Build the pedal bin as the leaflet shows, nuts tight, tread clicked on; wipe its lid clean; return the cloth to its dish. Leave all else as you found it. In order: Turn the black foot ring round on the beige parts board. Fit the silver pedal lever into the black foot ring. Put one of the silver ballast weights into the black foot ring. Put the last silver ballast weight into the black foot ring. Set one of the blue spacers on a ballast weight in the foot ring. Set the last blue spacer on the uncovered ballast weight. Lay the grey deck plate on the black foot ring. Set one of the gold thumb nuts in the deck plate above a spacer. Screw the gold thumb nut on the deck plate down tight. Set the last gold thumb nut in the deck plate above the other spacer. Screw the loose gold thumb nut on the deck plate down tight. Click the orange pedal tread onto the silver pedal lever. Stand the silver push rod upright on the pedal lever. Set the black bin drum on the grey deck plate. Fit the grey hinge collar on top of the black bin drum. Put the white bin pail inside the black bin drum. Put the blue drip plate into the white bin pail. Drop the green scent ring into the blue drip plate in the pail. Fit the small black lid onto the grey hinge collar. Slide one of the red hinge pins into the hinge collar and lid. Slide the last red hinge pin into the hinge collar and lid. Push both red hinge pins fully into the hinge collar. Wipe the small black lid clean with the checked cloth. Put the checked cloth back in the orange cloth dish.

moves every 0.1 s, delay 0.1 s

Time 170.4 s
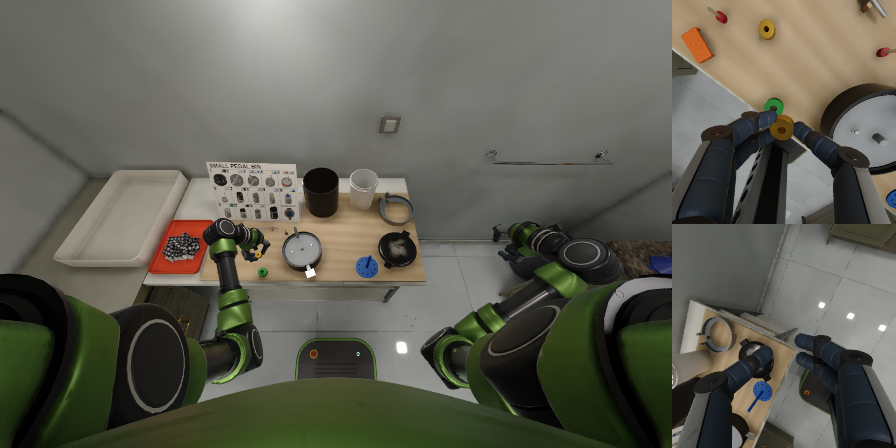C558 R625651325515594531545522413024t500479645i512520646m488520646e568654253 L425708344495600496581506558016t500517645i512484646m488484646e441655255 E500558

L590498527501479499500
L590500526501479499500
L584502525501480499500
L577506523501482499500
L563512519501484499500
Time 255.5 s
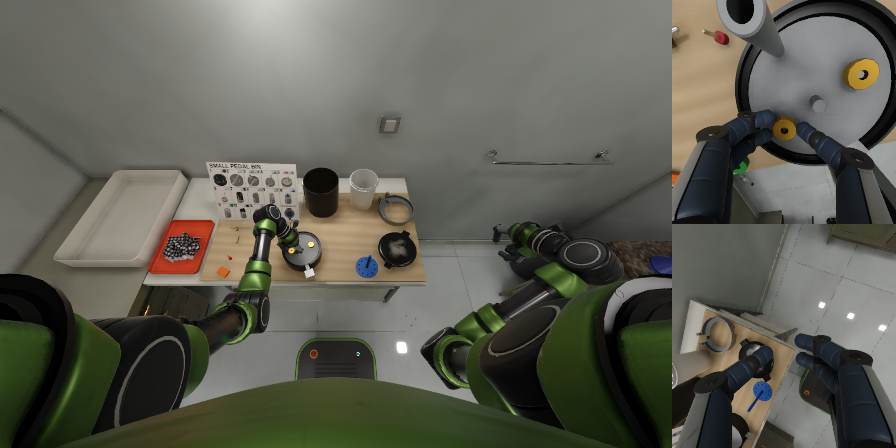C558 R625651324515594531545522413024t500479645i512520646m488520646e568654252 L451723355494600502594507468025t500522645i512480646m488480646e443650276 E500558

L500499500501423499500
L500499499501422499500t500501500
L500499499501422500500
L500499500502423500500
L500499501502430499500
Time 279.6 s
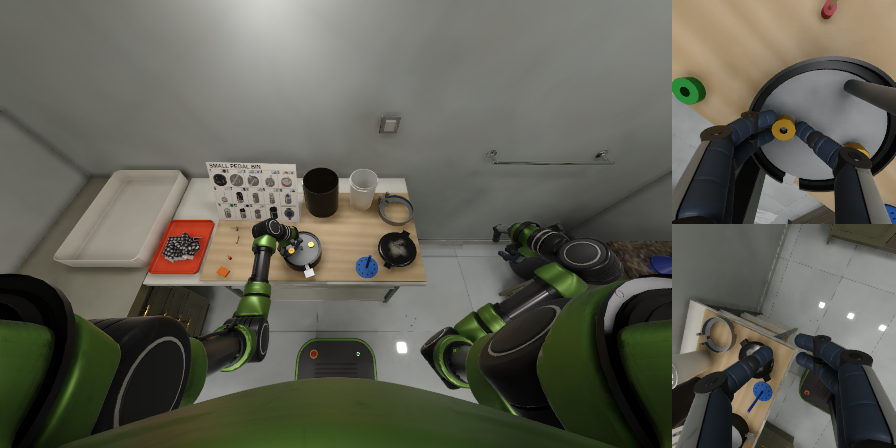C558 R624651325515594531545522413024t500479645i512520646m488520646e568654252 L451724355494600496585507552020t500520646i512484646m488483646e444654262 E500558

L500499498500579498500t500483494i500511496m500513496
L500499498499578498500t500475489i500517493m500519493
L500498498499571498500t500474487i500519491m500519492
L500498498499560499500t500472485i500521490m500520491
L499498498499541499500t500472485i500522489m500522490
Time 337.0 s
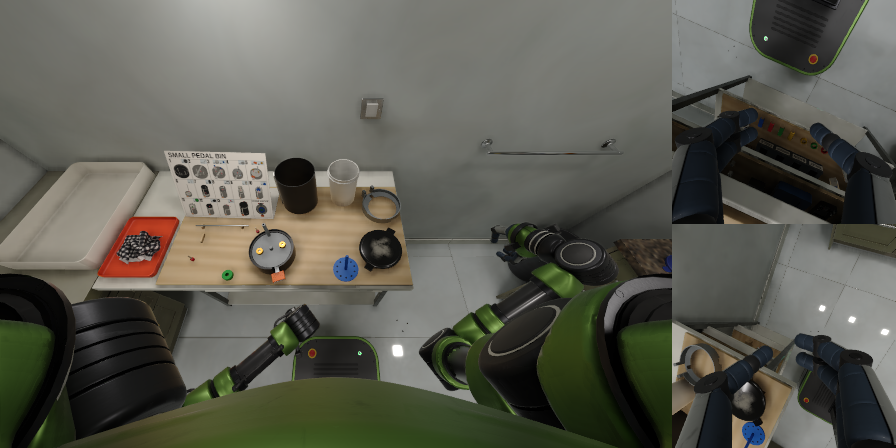C558 R624653325515594531545522413024t500479645i512520646m488520646e567655252 L470724277517597515406520473057t500538645i512464646m488463646e415647217 E500558

R500527499e500529500 L499528499e500529499
R499527499e500529500 L500528499e500529500
R499526499e501529501 L500526499e500529500
R499523499e503529502 L500523499e499529499
R500517499e504523503 L500517500e499523499
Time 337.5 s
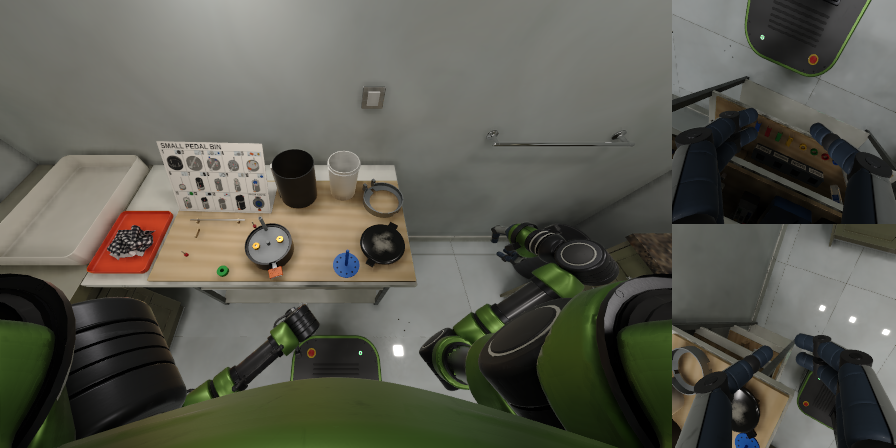C558 R625652325515594531545522413024t500479645i512520646m488520646e567655252 L470724277517597515406520473057t500538645i512464646m488463646e415647216 E500558

L500510500
R500504499
hold
R499501499
L499501499
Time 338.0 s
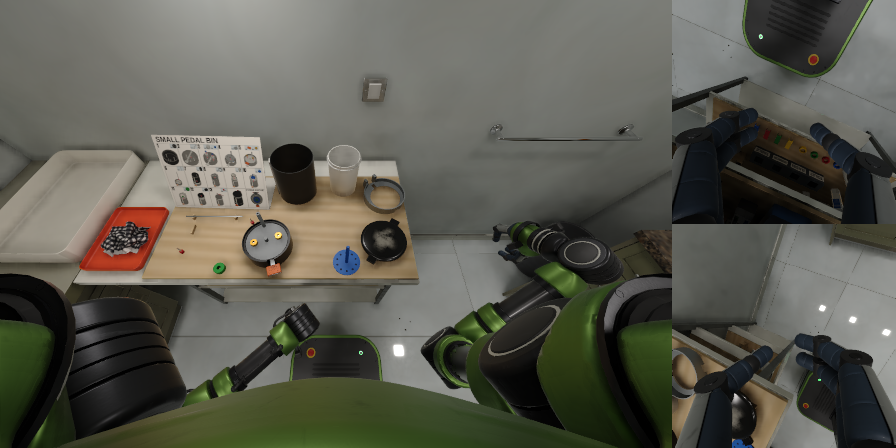C558 R625651325515594531545522413024t500479645i512520646m488520646e568654253 L470722277517597515406520473057t500538645i512464646m488463646e415646216 E500558

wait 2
L500493499t500492500i500508500m500508500
L500484499501500499500t500488500i500512500m500512500
L499471499503501497500t500488500i500512500m500512500
L499460500505502494500t500489500i500511500m500511500
L499451502507501492500t500493498i500506499m500506499
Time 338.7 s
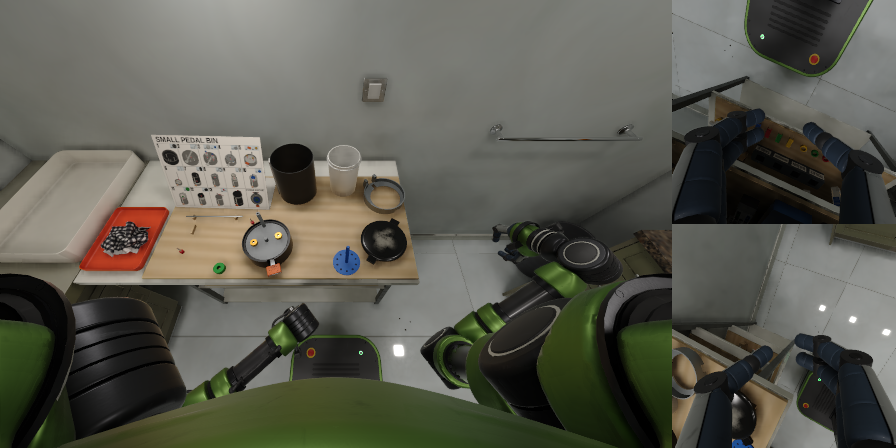C558 R625651325515594531545522413024t500479645i512520646m488520646e568655253 L470718277518597516406521474038t500528645i512473646m488473647e413646215 E500558

L501445508510497490500t500498500i500502500m500502500
L504445519512490489500t500494499i500505499m500505499
L507446532515481487500t500485495i500512496m500512496
L509445545517473485500t500499500i500501500m500501500
L508442554519467483500t500492497i500507498m500507498
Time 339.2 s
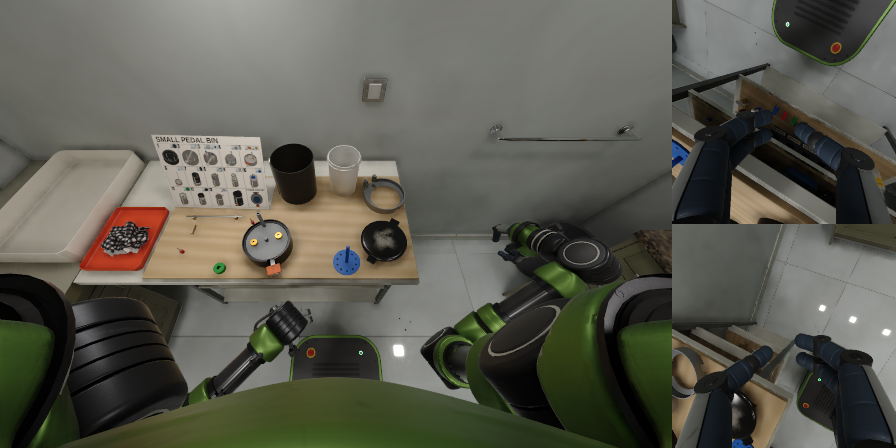C558 R625651325515594531545522413024t500479645i512520646m488520646e568655253 L471698282528591530412537471018t500517644i512482645m488482645e411642209 E500558

L505439559520463482500t500508503i500495502m500495502
L501439561520461481500i500496502m500496502
L497444560519460481500t500507503
L492451560517459481500
L487460559514459481500
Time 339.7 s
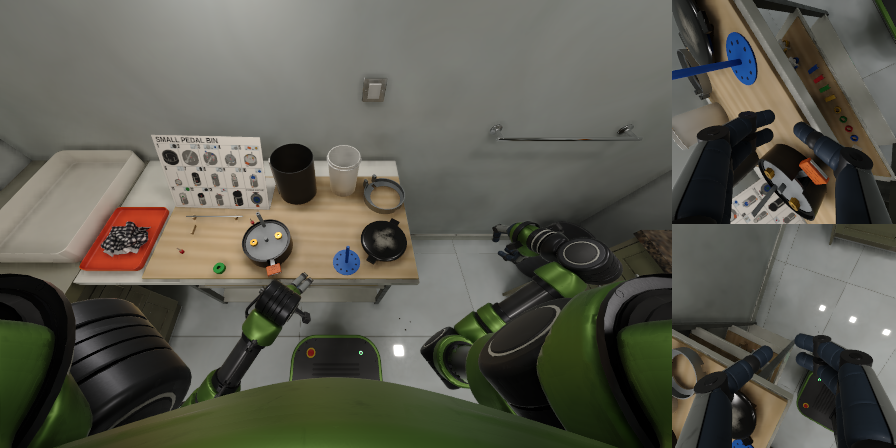C558 R625651325515594531545522413024t500479645i512520646m488520646e568655253 L473675305524572565444565448022t500520645i512481646m488481646e421646211 E500558

L483467558512459481500
L478474555510458481500
L474480553508458482500
L471484550506458482500
L468486548505458482500
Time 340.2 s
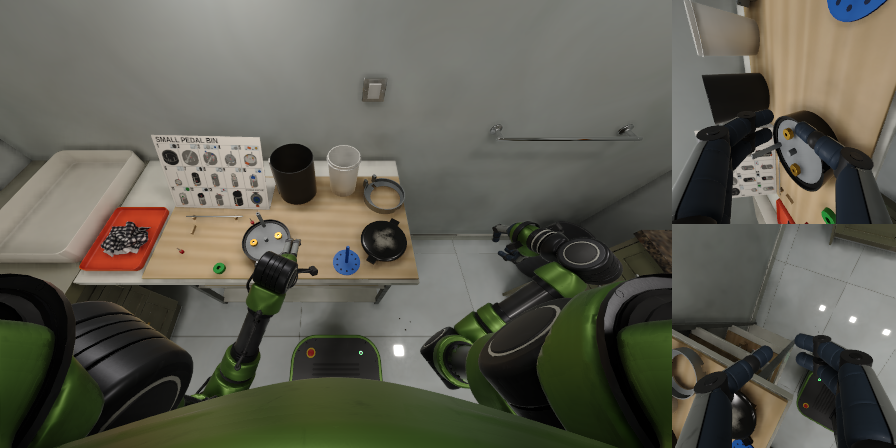C558 R625651325515594531545522413024t500479645i512520646m488520646e568655253 L466661328498557582495582443024t500521645i512480647m488480647e435653222 E500558

L465487545505458481500
L462487543505459481500
L460487540504459481500
L458486537504459482500
L457486533503459482500
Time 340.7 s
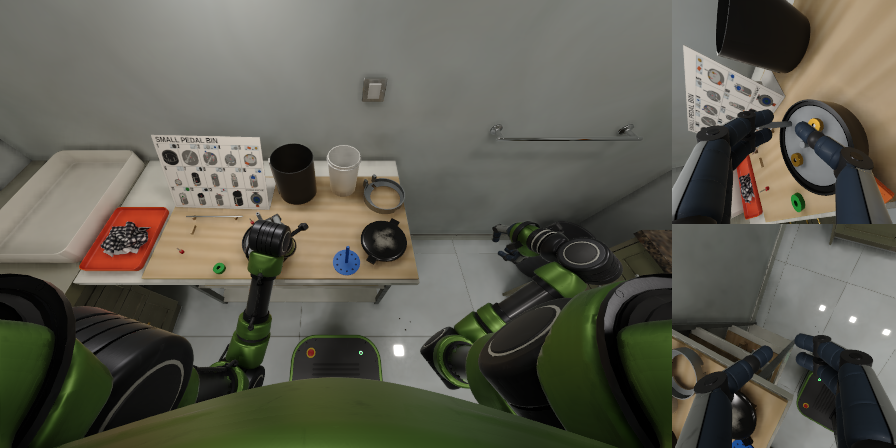C558 R624651325515594531545522413024t500479645i512520646m488520646e568655253 L452656346467557575544580459024t500521645i512480647m488480647e444656240 E500558

L456486531503459482500
L455486528503459481500
L455486526503460481500
L454485524503460481500
L454484522502460481500
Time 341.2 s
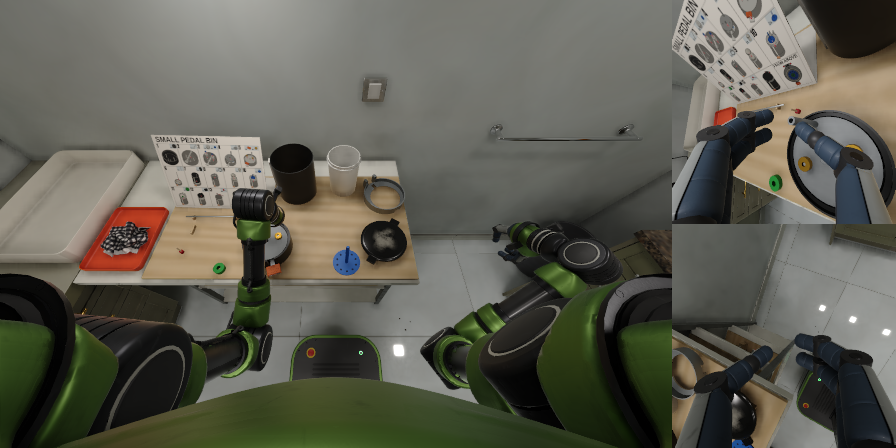C558 R625651325515594531545522413024t500479645i512520646m488520646e568655252 L434651358446566553576565497024t500521645i512480647m488480647e446654260 E500558

L454484520502461481500
L454484519501461481500
L454486517500461481500
L454488517498461480500
L455492516497461480500
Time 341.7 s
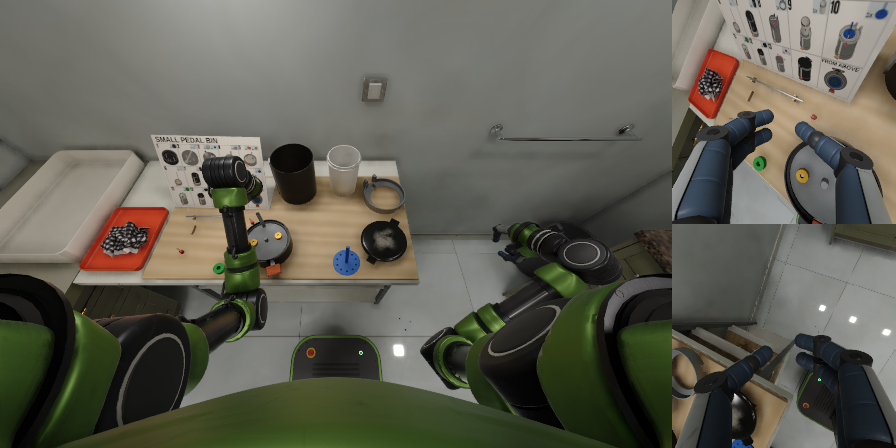C558 R625651325515594531545522413024t500479645i512520646m488520646e568655252 L416646366444580524580544541024t500521645i512480647m488480647e441649279 E500558

L455497515496462480500
L455505514499462481500
L454512513503461481500
L454520513507461481500
L454526512509461481500
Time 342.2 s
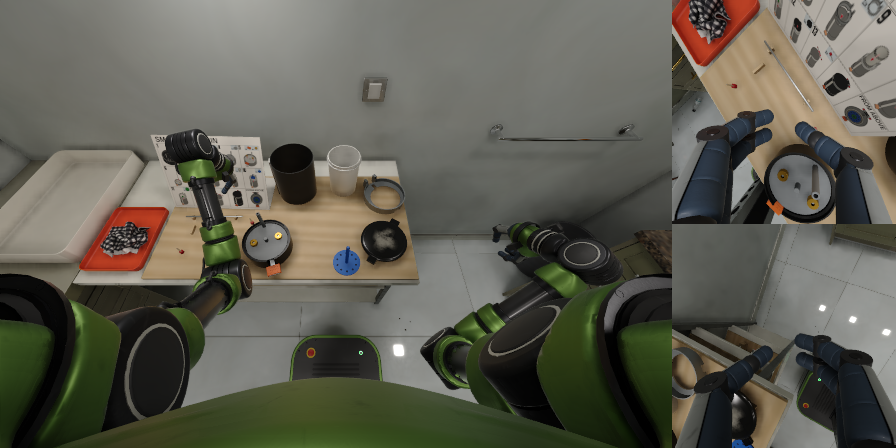C558 R625651324515594531545522413024t500479645i512520646m488520646e568654252 L399646372463593496558526577024t500521645i512480647m488480647e430640293 E500558

L453529512510461480500
L454532511510462481500
L458536510510467483500
L466540508508473486500
L477543505506482491500
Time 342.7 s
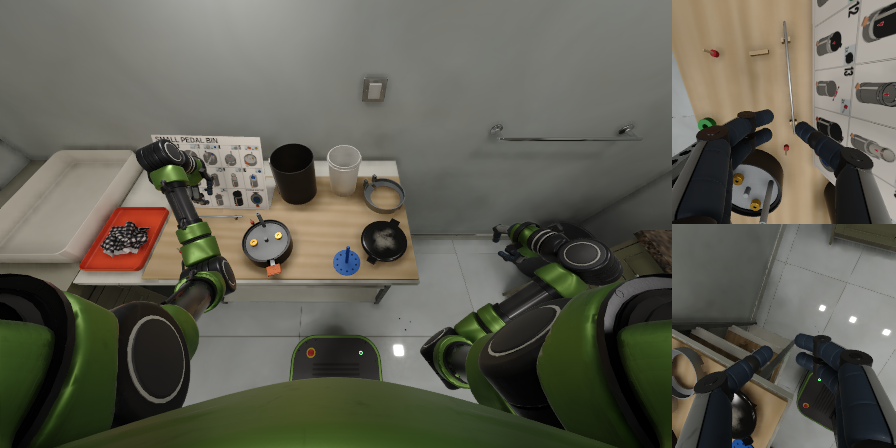C558 R625651324515594531545522413024t500479645i512520646m488520646e568655252 L382658377491600495515506599024t500521645i512480647m488480647e420638292 E500558

L488543502504490495500
L496538500
L499529499
L500518498
hold
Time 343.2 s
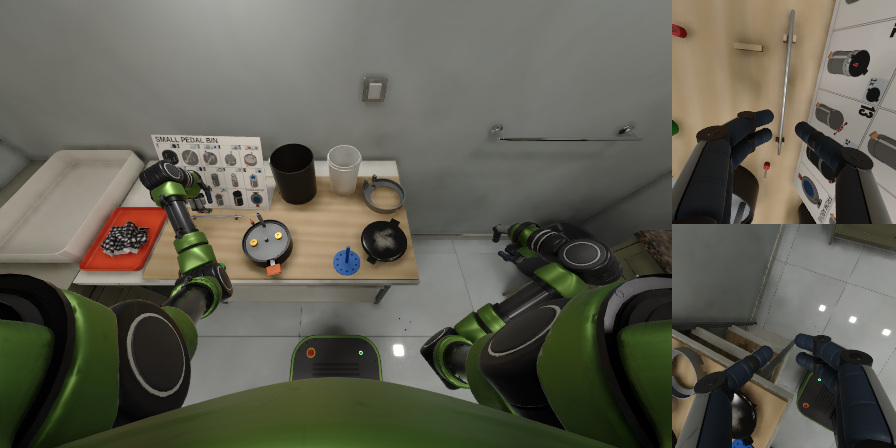C558 R625651324515594531545522413024t500479645i512520646m488520646e568655252 L377673378500600500500500600024t500521645i512480647m488480647e419640289 E500558

L500503499
hold
hold
hold
hold
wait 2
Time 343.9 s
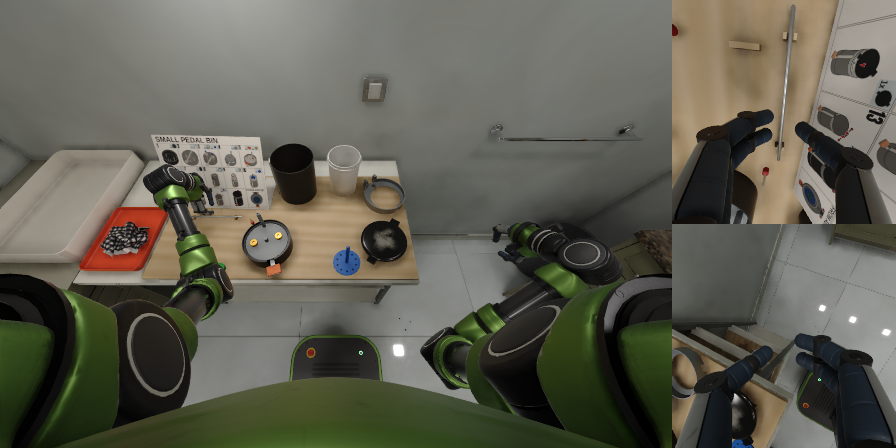C558 R625651324515594531545522413024t500479645i512520646m488520646e568655252 L377676378500600500500500600024t500521645i512480647m488480647e419640288 E500558

L501499499
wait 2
L496504499
L491509499
L484517499
L480522499
L482526499
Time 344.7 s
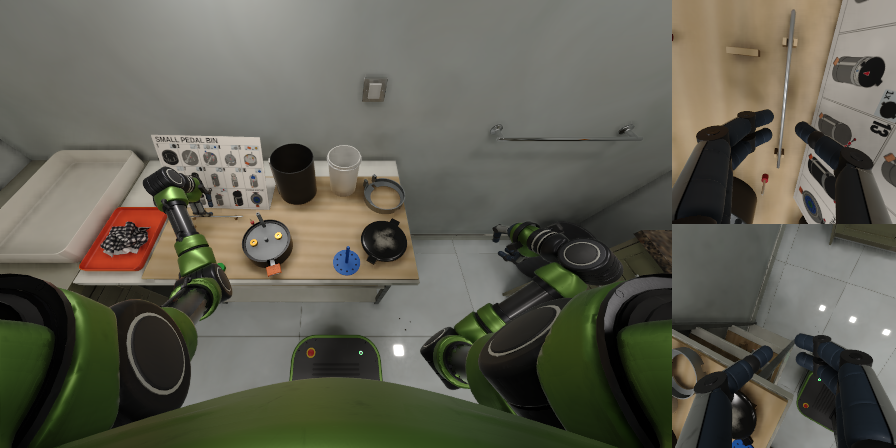C558 R625651325515594531545522413024t500479645i512520646m488520646e568655252 L374679378500600500500500600024t500521645i512480647m488480647e418640288 E500558

L487527499500500500500
L493525499
L498521499
L500514499
hold
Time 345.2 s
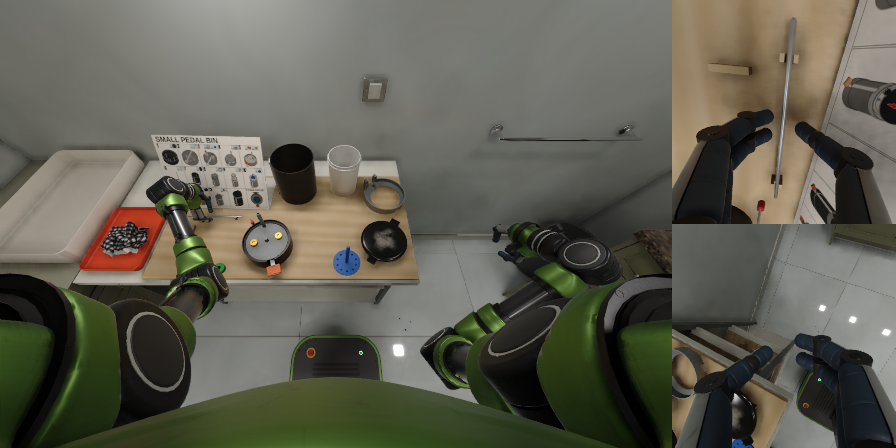C558 R625651324515594531545522413024t500479645i512520646m488520646e568655252 L370689378500600500500500600024t500521645i512480647m488480647e416639288 E500558

hold
hold
hold
Lt500496500i500504500m500504500
Lt500495500i500505500m500505500
Lt500495500i500505500m500505500
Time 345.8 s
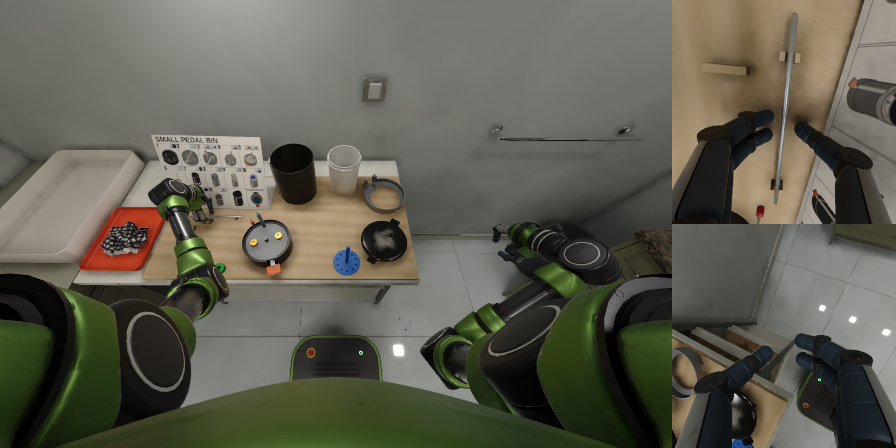C558 R625651324515594531545522413024t500479645i512520646m488520646e568655252 L370690378500600500500500600021t500519646i512482647m488481647e416639288 E500558

Lt500495500i500505500m500505500
Lt500495500i500505500m500505500
Lt500495500i500505500m500505500
Lt500495500i500505500m500505500
Lt500495500i500505500m500505500
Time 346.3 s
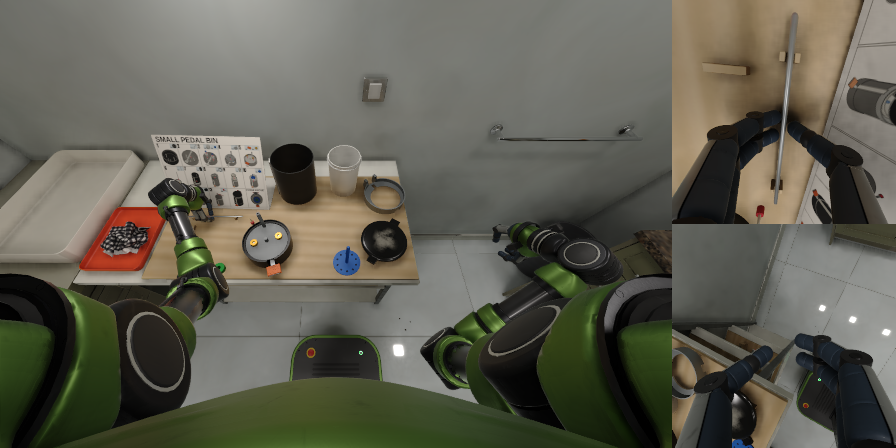C558 R625651324515594531545522413024t500479645i512520646m488520646e568655252 L370690378500600500500500600006t500512646i512489647m488489647e416639288 E500558

Lt500495500i500506500m500506500
Lt500496498i500504498m500504498
Lt500488494i500510495m500509495
Lt500481489i500515492m500515492
Lt500480488i500516492m500516492
Lt500480489i500516492m500516492
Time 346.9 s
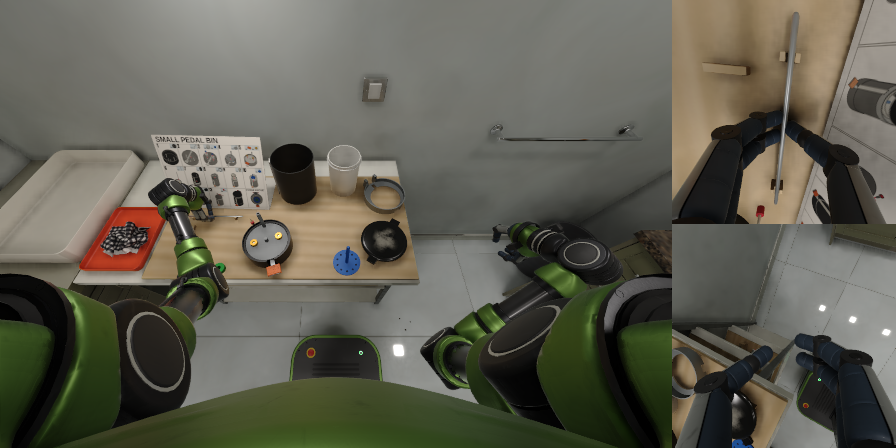C558 R625651325515594531545522413024t500479645i512520646m488520646e568655252 L370690378500600500500500600000t500509645i512491647m488491646e416639288 E500558

Lt500481490i500517492m500517492
hold
hold
L500492499
L500485499
L500473499501502504500
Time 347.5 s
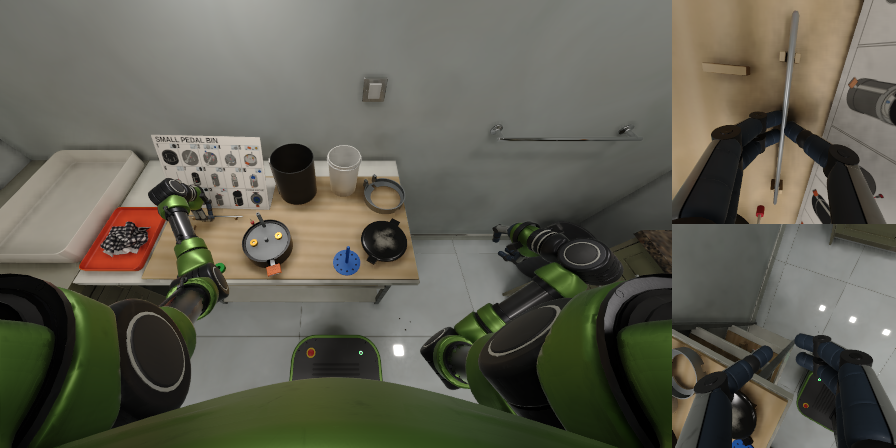C558 R625651324515594531545522413024t500479645i512520646m488520646e568654252 L370690378500600500500500600000t500508644i512491646m488491646e416639288 E500558

L501462499502505508500
L502449499503508514500
L503438499504511519500
L503427498506513524500
L504420498506515528500
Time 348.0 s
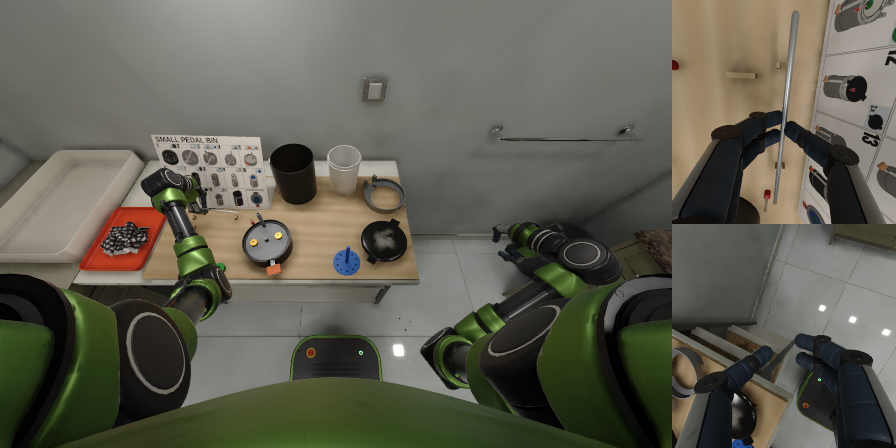C558 R625651324515594531545522413024t500479645i512520646m488520646e568655252 L370675378488599503507498600000t500508644i512491646m488491646e419641287 E500558

L503415497507516529500
L503414497507517530500
L505419496507516529500
L510427495507515528500
L518439492508514526500
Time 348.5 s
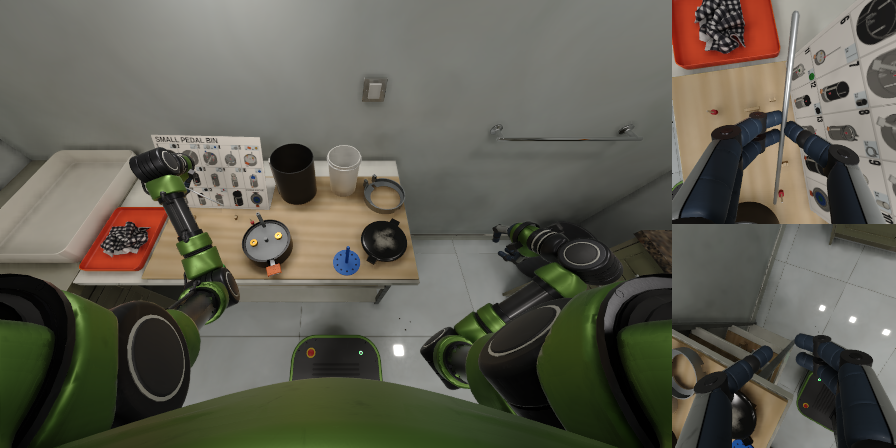C558 R625651325515594531545522413024t500479645i512520646m488520646e568655252 L370643378454587518530496595000t500508644i512491646m488491646e423642286 E500558

L527450489510514525500t500482491
L540464486512515524500
L551476482514515524500
L563487478516515523500
L573494475518515524500
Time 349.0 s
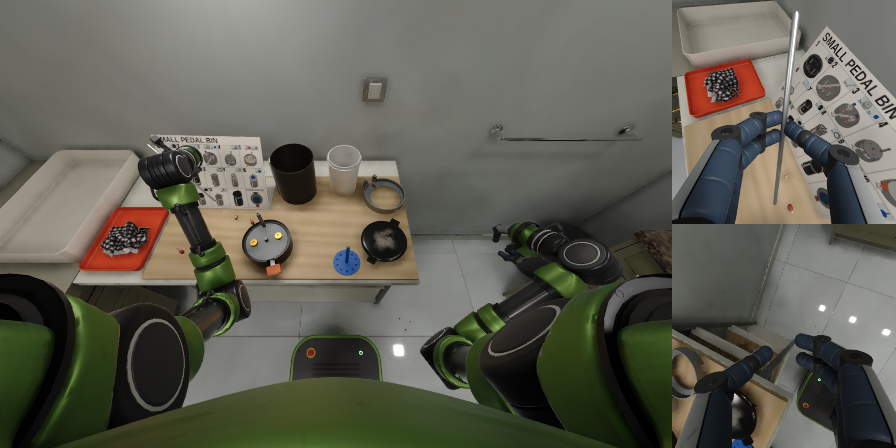C558 R625651324515594531545522413024t500479645i512520646m488520646e568654252 L381624375433563540549497587000t500508644i512492646m488491646e432648278 E500558

L579499473519516524500
L581501472519517524500
L577502473518516522500
L570502475517515520500
L559502479515513518500
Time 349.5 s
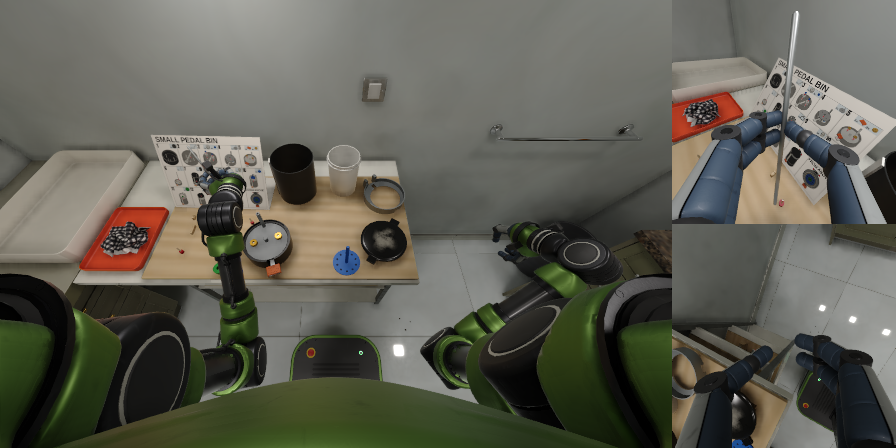C558 R624651325515594531545522413024t500479645i512520646m488520646e568655253 L410622367430528566568496573000t500508644i512492646m488491646e445656246 E500558

L549501483513511515500
L537501487510508511500
L527501490507506508500
L516500493
L508500496
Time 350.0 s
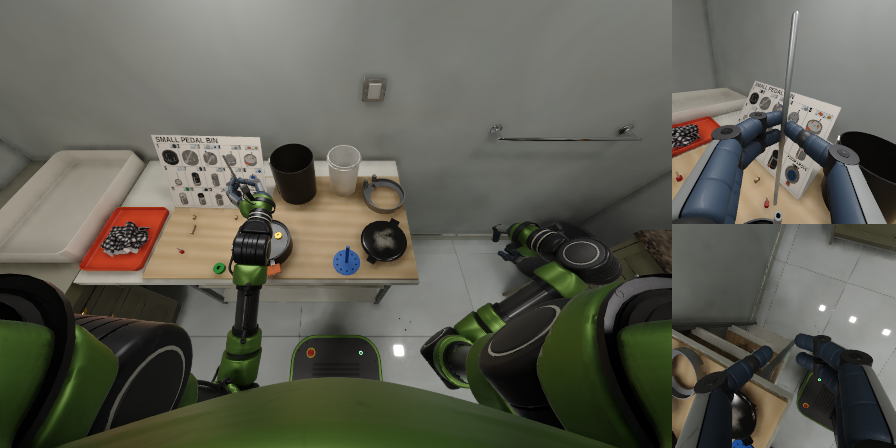C558 R625651325515594531545522413024t500479645i512520646m488520646e568655253 L430622361437503578578499563000t500508644i512492646m488491646e443654227 E500558

hold
hold
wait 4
L498500499
hold
hold
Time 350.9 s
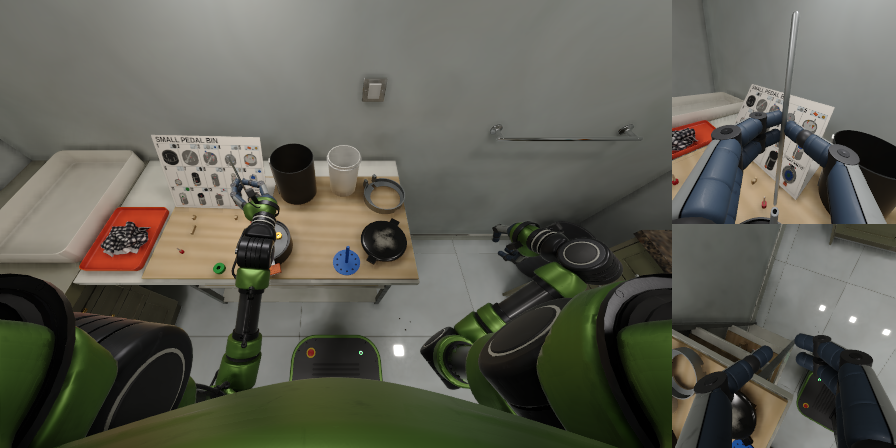C558 R625651325515594531545522413024t500479645i512520646m488520646e568655253 L432622360438500579579500562000t500508644i512492646m488491646e443654226 E500558

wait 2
L499500499
L499503499
L499505499
L500507498
L500507498501500500500
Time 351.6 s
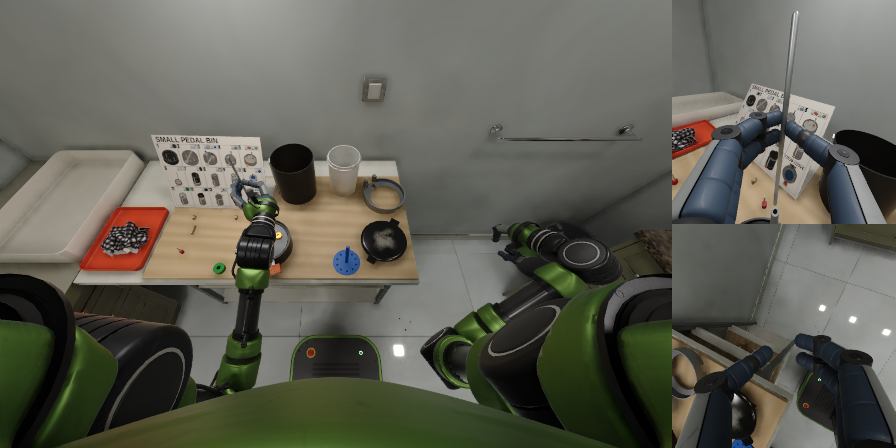C558 R625651325515594531545522413024t500479645i512520646m488520646e568655253 L432623360438500579579500562000t500508644i512492646m488491646e443654225 E500558

L500507498
L500507499
L499508499
L499508499t500483491i500518491
L499508498
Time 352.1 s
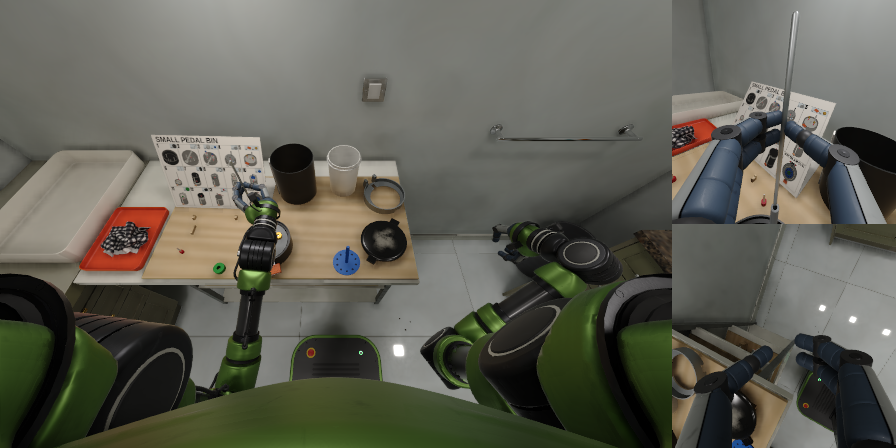C558 R625651325515594531545522413024t500479645i512520646m488520646e568655253 L432626360438500579579499562000t500508644i512492646m488491646e443654224 E500558

L499507498
L500507499
L500507499
L499499499
L499499499
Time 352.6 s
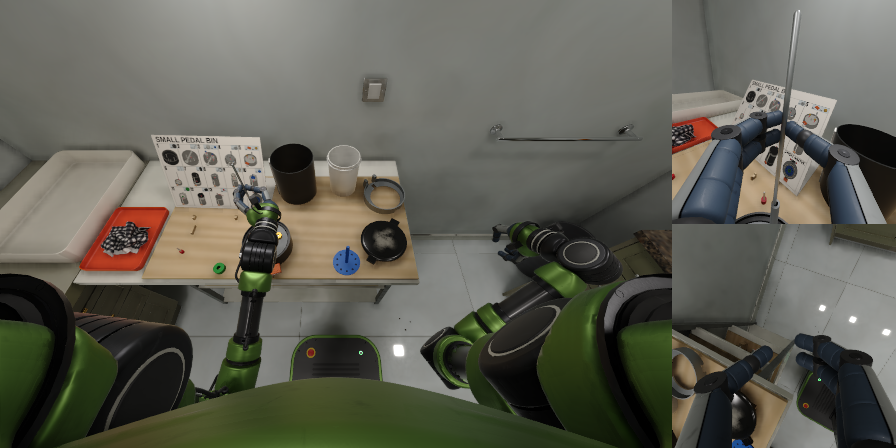C558 R625651325515594531545522413024t500479645i512520646m488520646e568655253 L432629360438499579579499562000t500508644i512492646m488491646e442653223 E500558

hold
hold
hold
hold
hold
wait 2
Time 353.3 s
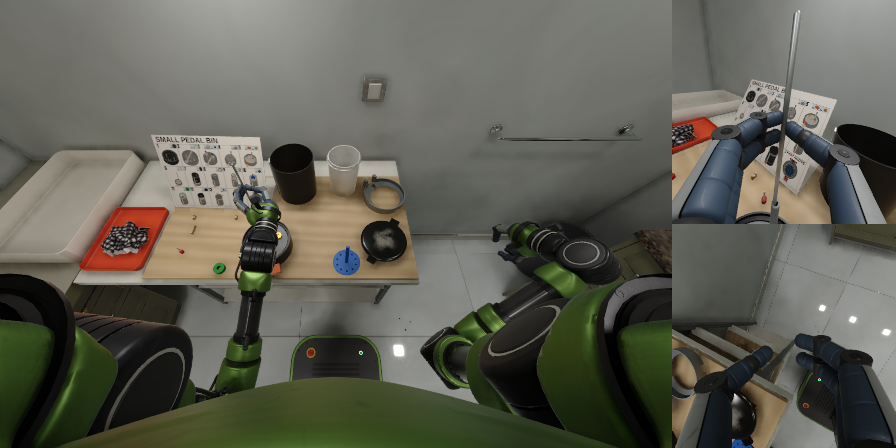C558 R625651325515594531545522413024t500479645i512520646m488520646e568655253 L432629360438500579579500562000t500508644i512492646m488491646e443654223 E500558

hold
L499499499
L500498499
hold
L500497498
L499497497
L499498497
L499500498
hold
L499501499
